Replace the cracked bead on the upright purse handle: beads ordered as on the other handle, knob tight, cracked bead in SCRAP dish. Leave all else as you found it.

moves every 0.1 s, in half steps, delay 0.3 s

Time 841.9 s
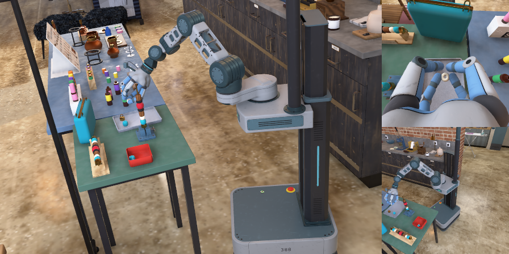C528 R396720749432571479526549583024t500482654i515500653m500525657r475500657e486635730

R526404444500502500500
R528404443498504499500
R531412435
R535428423500502500500
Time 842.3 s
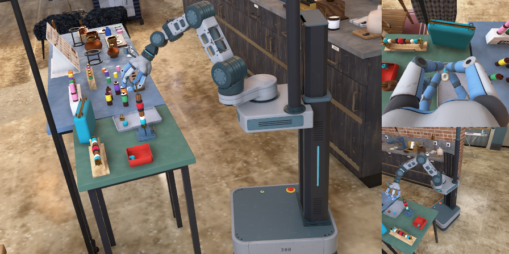C528 R403697736432571481529550582024t500482654i515500653m500525657r475500657e500621712

R541450413500502500500
R543472411500504500500
R531500435
R517518462
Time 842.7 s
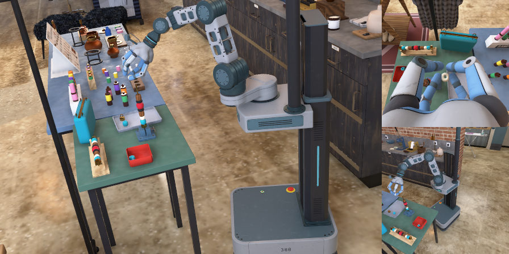C528 R408681724431570483530550581024t500482654i515500653m500525657r475500657e509617700

R507518485
hold
hold
hold
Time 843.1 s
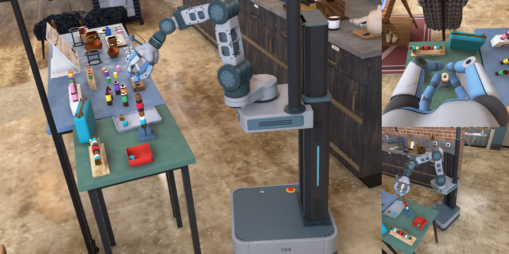C528 R415680710431570484532550581024t500482654i515500653m500525657r475500657e519615689

R497506500
R496514499
R497520500
R499524502
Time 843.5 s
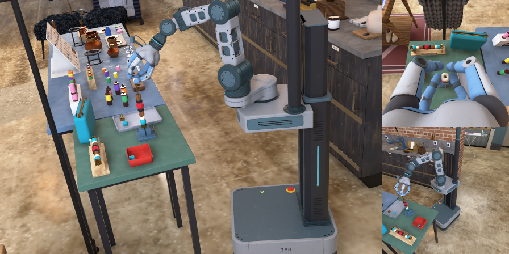C528 R416681709431570484532550581024t500482654i515500653m500525657r475500657e519615689

R500536500
R500550500
R500550500
R502538501
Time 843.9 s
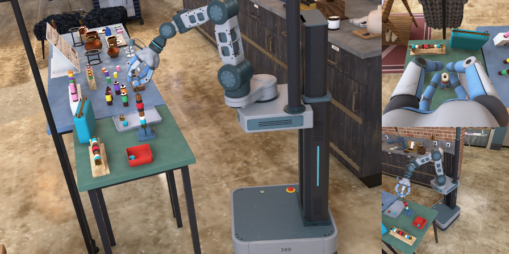C528 R415684709431570484532550581024t500482654i515500653m500525657r475500657e518615690

R502520501
hold
hold
R500500500
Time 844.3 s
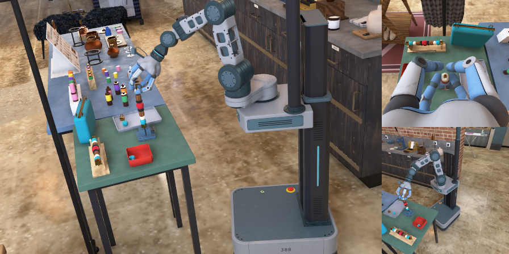C528 R415694709431570484532550581024t500482654i515500653m500525657r475500657e515616692

hold
Rt500498501i503500501m500492497r508500497
R502502501t500488502i513500503m500503499r497500499
R504502501t500478503i525500505m500515501r485500501
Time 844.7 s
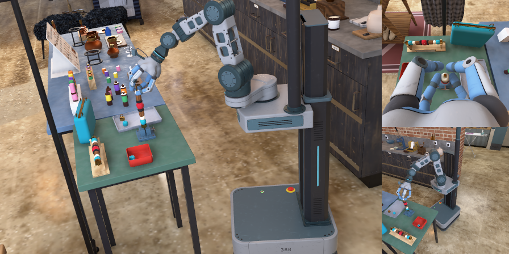C528 R415695709431570484532550581024t500482654i515500653m500525657r475500657e515616692

R509500502t500476502i526500504m500519501r482500501
R523494506t500484501m500518501r482500501
R545490511m500509500r491500500
R568494521498496499500i504500500
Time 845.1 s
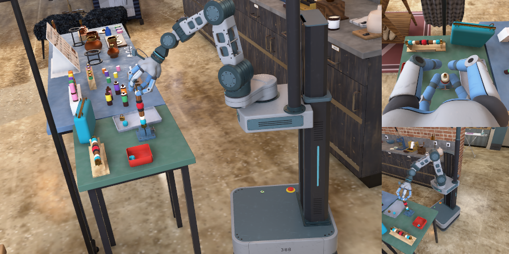C528 R415695709431570484532550581038t500472656i525500655m500529656r471500656e515616692

R583502530498490499500
R564520548500488500500
R523540567501488498500
R483556579500488497500e443522598
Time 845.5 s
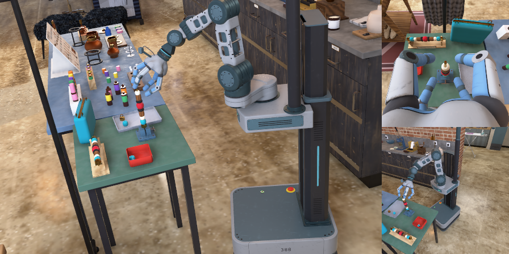C528 R427694713431570482530550581070t500456657i544500657m500545657r455500657e521615689

R460562576498488499500
R447564560500488500500
R431562542500488500500
R419564528500490500500
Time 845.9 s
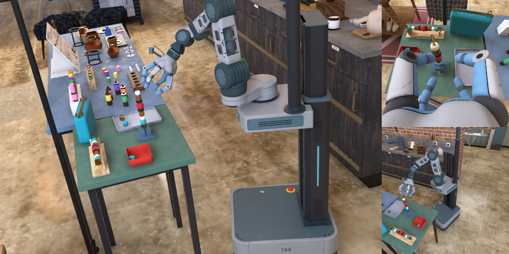C528 R431701725433571477524550583070t500456657i544500657m500545657r455500657e514617701

R416562515500490500500
R416560510502490501500
R414560508502490501500
R414560508500492503500
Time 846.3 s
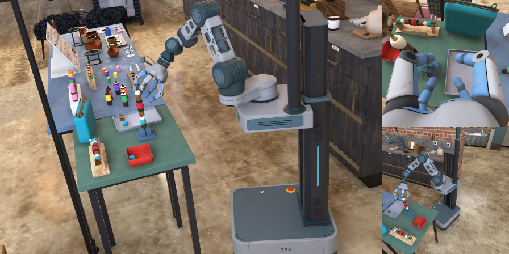C528 R417715734436571471517550585070t500456657i544500657m500545657r455500657e499625720

R416560510500492503500
R429552505502494501500
R451542497500496500500
R475526493
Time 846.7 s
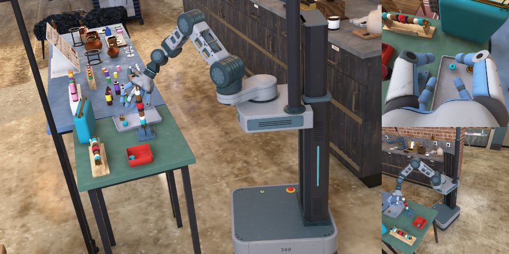C528 R399728736438571466510550586070t500456657i544500657m500545657r455500657e483637731

R490512497
hold
hold
hold
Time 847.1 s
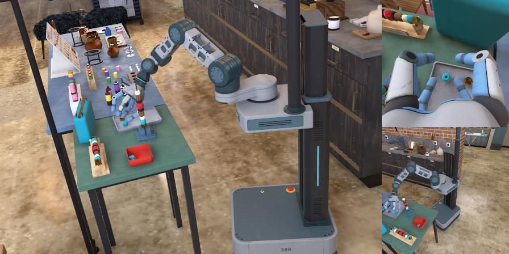C528 R389737736440571463507550586070t500456657i544500657m500545657r455500657e474646736

R497520500t500506500i494500500m500494500r506500500
R496538502t500512500i488500500m500488500r512500500
R497544500t500512500
R500534500t500512500i488500500m500488500r512500500
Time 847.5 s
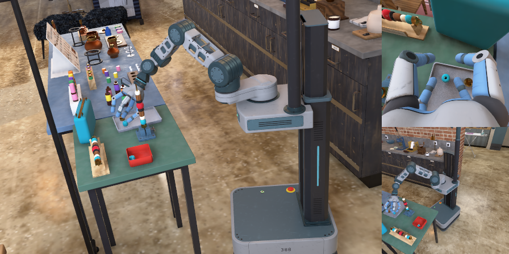C528 R388737736440571464507550586070t500456657i544500657m500545657r455500657e474647736

R500518500t500501500i498500500m500498500r502500500
Rt500504499i493500498m500493498r507500498
Rt500502500i498500500m500499500r501500500
Rt500505499i495500499m500495499r505500499
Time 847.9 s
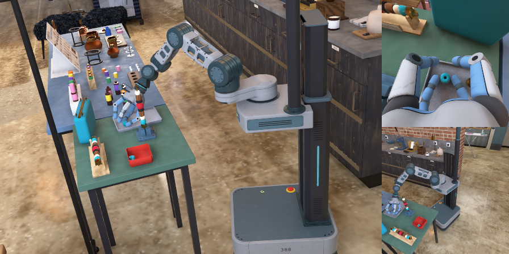C528 R388746736440571464507550586043t500470657i531500657m500532657r468500657e471652739

Rt500506498i492500497m500491497r509500497
Rt500507497i490500496m500487495r513500495
Rt500505498
R500496500m500489496r511500496
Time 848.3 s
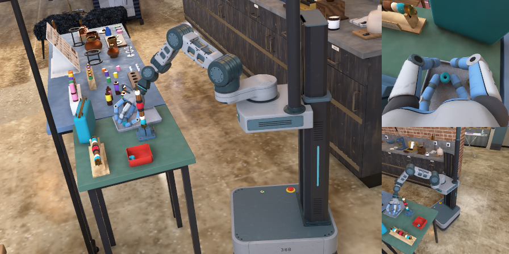C528 R388746736440571464507550586039t500472657i528500657m500531657r469500657e471652739

R500478500
R501454498e515478484
R505426494500502500500
R510406487500504500500
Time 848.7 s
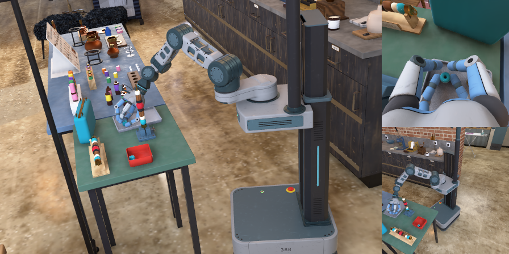C528 R388746736440571464507550586031t500478654i519500653m500529657r471500657e471652739

R518398484500508500500
R522398479500510500500
R526398474500512500500
R527400473500512500500
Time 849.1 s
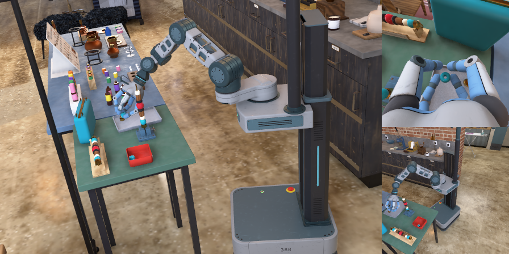C528 R389731735439571465508550586031t500479654i519500653m500529657r471500657e476643733

R527400473500512500500
R526400474498512499500
R524400473498510499500
R526402470500510500500
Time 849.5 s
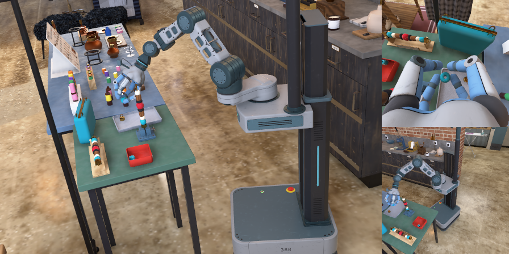C528 R394710730435570471516550585031t500479654i519500653m500529657r471500657e487629721

R538412461500512500500
R551426449500514500500
R560452438501512498500
R563476437500510497500
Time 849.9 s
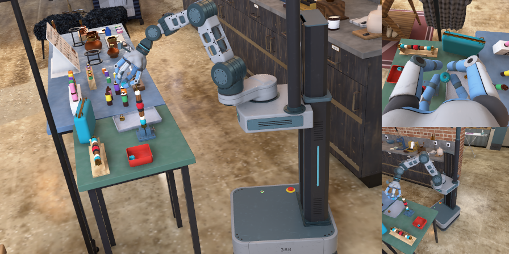C528 R400686724433570477524550583031t500479654i519500653m500529657r471500657e503619705

R547504453498506499500
R526520474500504500500
R509518489
hold
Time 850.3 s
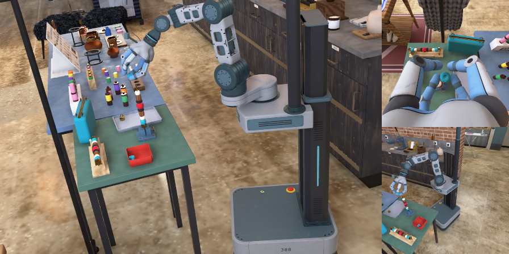C528 R411677713431571482530550581031t500479654i519500653m500529657r471500657e515616693

hold
hold
hold
hold
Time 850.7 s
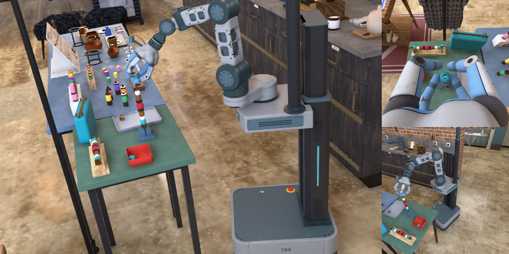C528 R415680709431570483532550581031t500479654i519500653m500529657r471500657e519615690

R499508502
R499518502
R499526502
R500530500
R500534500
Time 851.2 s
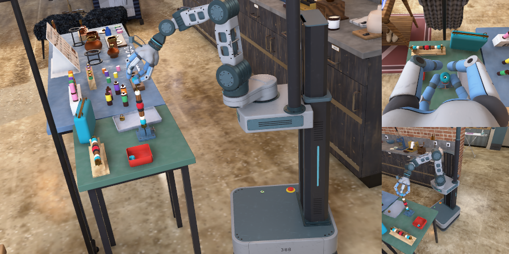C528 R415681709431570483532550581031t500479654i519500653m500529657r471500657e519615690

R500536500
R500524500
hold
hold
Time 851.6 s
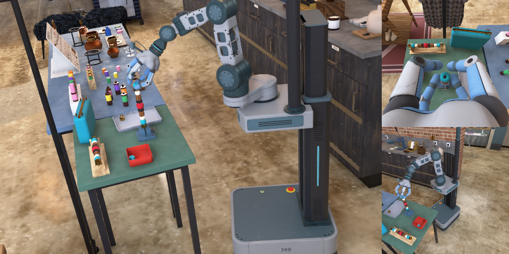C528 R415688709431571483532550581031t500479654i519500653m500529657r471500657e517616691

hold
hold
hold
hold
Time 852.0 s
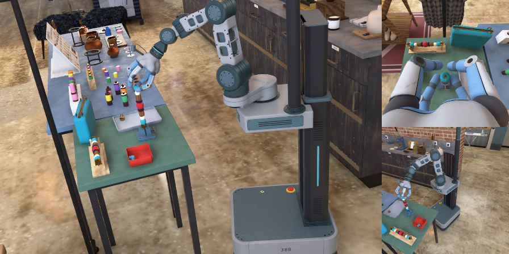C528 R415690709431571483532550581031t500479654i519500653m500529657r471500657e516616692

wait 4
R502500501m500490496
R503502502t500495501i505500502m500495498r506500498
R510500503t500488503i514500504m500504500r497500500
R522494505501500498500t500483503i520500504m500510501r491500501
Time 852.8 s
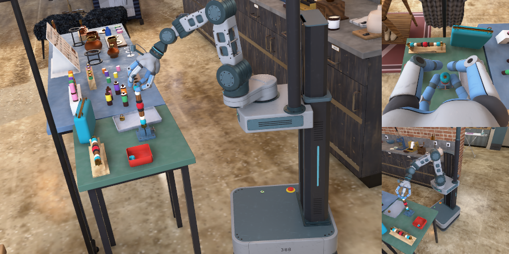C528 R415690709431571483532550581031t500479654i519500653m500529657r471500657e516616692

R548484513508492496500m500511501r489500501
R568478521518482494500
R552494544531468486500m500504500r496500500
R520518565542454480500t500499500m500501500
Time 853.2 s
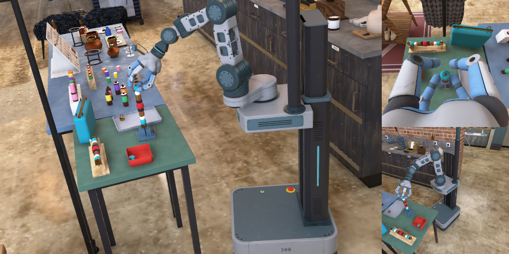C528 R418689710432571484531549581049t500465657i532500657m500534657r467500657e520615689

R483542579543450478500
R461556579540450478500e421518570
R447562573536448480500e410528571
R439566567533448481500
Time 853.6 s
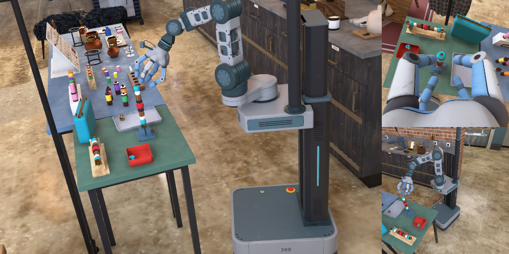C528 R427689718441579486516529594059t500461658i539500657m500540657r461500657e519615691

R433570559532448479500
R427574550529448480500
R424574541525446479500
R423574539523446477500
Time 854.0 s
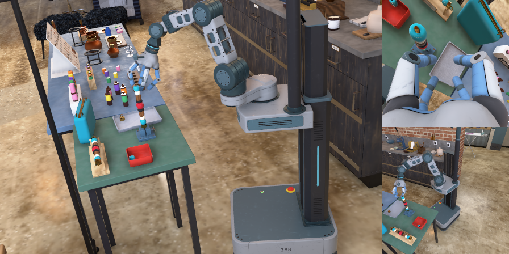C528 R418702734459591489480503598060t500461658i539500657m500540657r461500657e501620706

R422574540520444478500
R420574539517444478500
R422574540515444478500
R429572535512448479500
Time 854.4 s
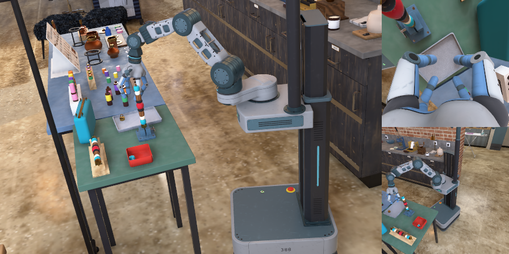C528 R403718744478597494443493582060t500461658i539500657m500540657r461500657e478633718

R451562523508464486500
R474550510504482495500
R490526503
hold
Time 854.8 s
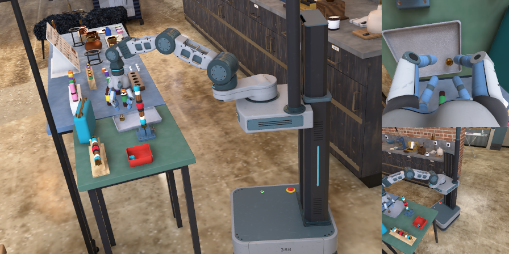C528 R387733753497600499414498552060t500461658i539500657m500540657r461500657e456655729

hold
R500500500500500500500
hold
hold
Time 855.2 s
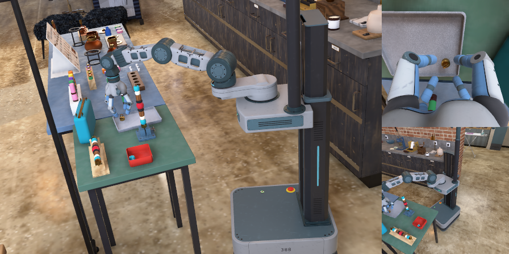C528 R384740754500600500410500544060t500461658i539500657m500540657r461500657e452663732

R499520502t500512500i489500500m500488500r512500500
R497542500
R497548500t500512500i489500500m500488500r512500500
R499536502t500513500i488500500m500488500r512500500
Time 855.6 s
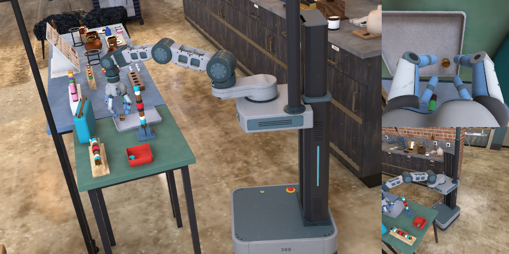C528 R384740754500600500410500544060t500461658i539500657m500540657r461500657e452664732

R500518500t500512500i489500500m500488500r512500500
R500506500t500506500i490500500m500493500r507500500
R500502500t500499500i495500500m500498500r506500500
Rt500504498i496500498m500495497r504500498
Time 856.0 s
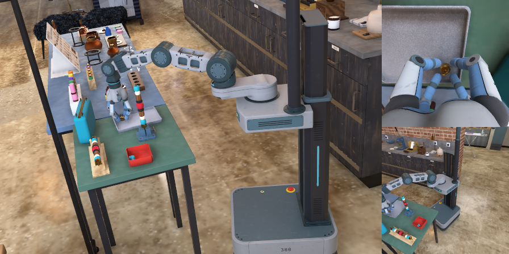C528 R384749754500600500410500544033t500475658i527500657m500527658r474500658e451668732

Rt500509496i491500495m500489495r509500495
Rt500513494i486500492m500484492r514500492
Rt500511495i485500492m500484492r514500492
Rm500484492
hold
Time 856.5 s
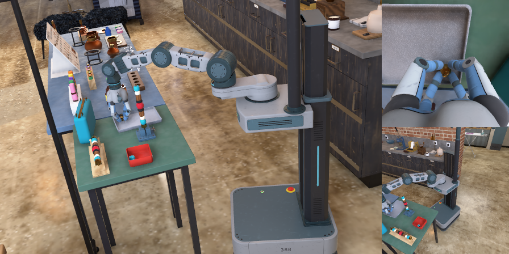C528 R384749754500600500410500544021t500481658i521500657m500521658r481500657e451668732

hold
hold
R500496500
R500476500
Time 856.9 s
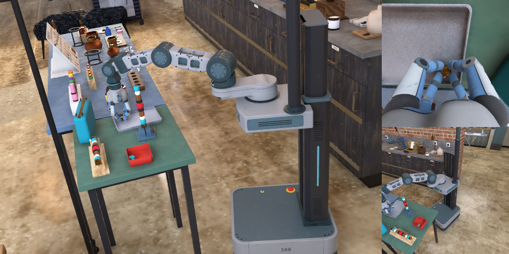C528 R384749754500600500410500544020t500482657i520500657m500521657r481500657e451668732

R501450498500496500500
R507424491500478500500e513458487
R515412481500452500500e520444478
R521412471500422500500
R527418463501402498500
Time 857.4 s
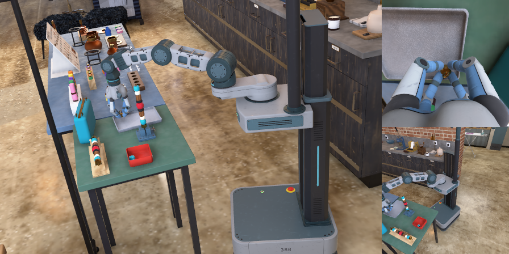C528 R384743754500600500409500542020t500482657i520500657m500521657r481500657e451665732

R530422460501392498500
R531422458500388500500
R532422459498388499500
R532422459500388497500
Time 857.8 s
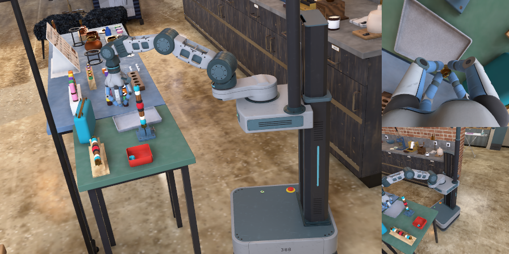C528 R389725747499600500401499484020t500482657i520500657m500521657r481500657e457652727

R531424458501388498500
R531424458501390498500
R531422458501390498500e533464478
R531424458500388497500e532470479
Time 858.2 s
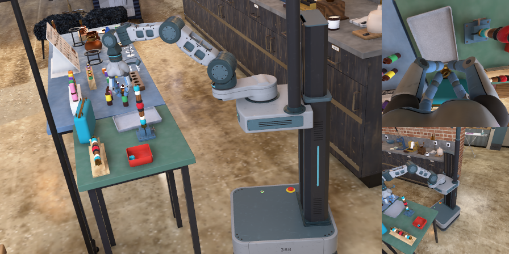C528 R395708739499600500445500417020t500482657i520500657m500521657r481500657e465638722

R533428455498388499500e532472482
R536434455498390499500e535472485
R540448450500390500500e541472481
R545464441501390498500e546472481
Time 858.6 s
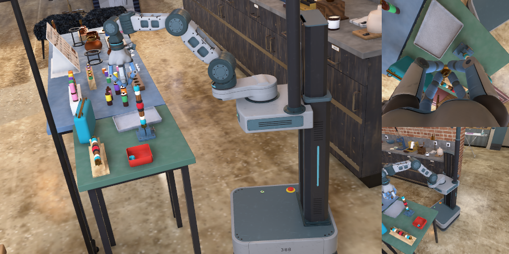C528 R402692730500600500523500403020t500482657i520500657m500521657r481500657e472630717

R548478436501392498500e550472479
R547490438500400500500
R533506455500430500500e534484499
R519518477500462497500e517492521
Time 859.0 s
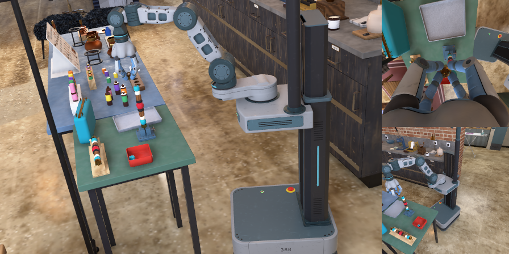C528 R411682718500600500587500450020t500482657i520500657m500521657r481500657e481623713

R507516495498486499500e504498521
Re501500511
R500500497500500500500r513500494
hold
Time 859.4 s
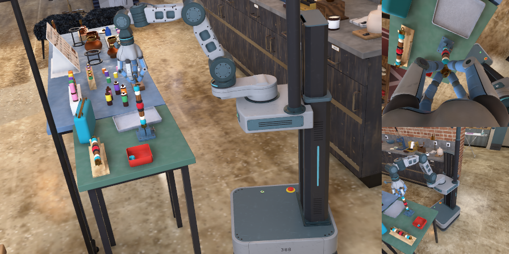C528 R417684710500600500600500492020t500482657i520500657m500521657r481500657e489620712

hold
hold
R501504498
R500510500
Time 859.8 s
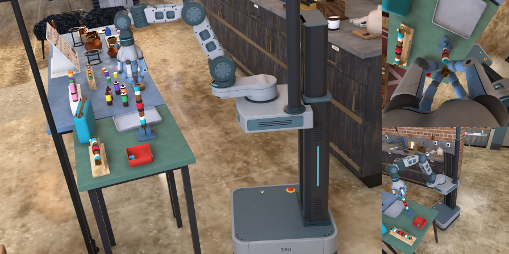C528 R417684710500600500600500493020t500482657i520500657m500521657r481500657e489620713

R500510500
R500510500
R500508500
R500506500
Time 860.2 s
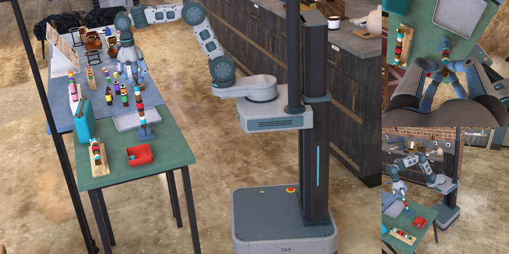C528 R417686710500600500600500492020t500482657i520500657m500521657r481500657e489620713

hold
R500502500
hold
hold
